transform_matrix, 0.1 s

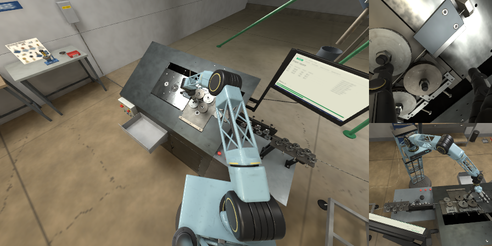R 1010 287 1135, 61 -19 -77, 78 34 53, 152, tips 0 -88 178, 30 125 157, 0 90 178, -30 125 157. Base. Camera 14 215 1940, 60 10 -80, 16 -99 0
matrix: -0.160 0.776 0.610 1.010 0.923 0.338 -0.187 0.287 -0.351 0.533 -0.770 1.135; gripper: 0.152; thumb: 0.000 -0.088 0.178; index: 0.030 0.125 0.157; middle: 0.000 0.090 0.178; ring: -0.030 0.125 0.157
base: 0.000 0.000 0.000

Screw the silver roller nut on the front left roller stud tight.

matrix: -0.158 0.781 0.604 0.995 0.924 0.332 -0.189 0.296 -0.348 0.528 -0.774 1.124; thumb: 0.000 -0.095 0.175
